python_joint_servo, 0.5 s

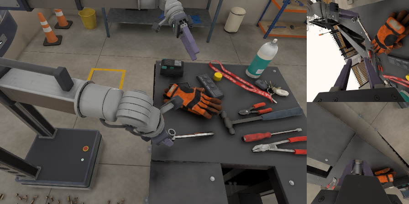R joints 11 158 148 15 -72 137, 827 -254 77, 34 19 -92, -50 87 0, 30. L joints 2 167 191 67 -67 -7, 909 -3 211, 42 -83 -36, 9 43 -90, 38. Torso joints 958. Camera 780 -483 571, 0 60 -80, 100 4 3
right.servo_j([0.184, 0.158, 0.148, 0.267, -1.264, 2.396])
right.gripper.move(0.030)
left.servo_j([0.034, 0.167, 0.191, 1.170, -1.167, -0.114])
left.gripper.move(0.038)
torso.move(0.958)

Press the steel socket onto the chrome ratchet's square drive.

right.servo_j([0.184, 0.159, 0.150, 0.264, -1.276, 2.398])
right.gripper.move(0.019)
left.servo_j([0.035, 0.167, 0.191, 1.173, -1.167, -0.115])
torso.move(0.915)
